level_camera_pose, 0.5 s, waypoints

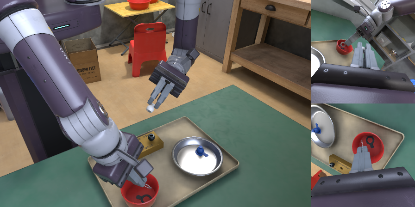R -40 464 349, 34 92 17, -43 32 -84, 0. L -1 356 502, -38 10 -92, -84 -45 30, 8. Camera 531, 0 59 81, 100 0 0
R490616337534592517457532416000 L500589375462510408416455530008

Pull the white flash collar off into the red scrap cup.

R490620337535592516456531416000 L500589375461510408416455530000
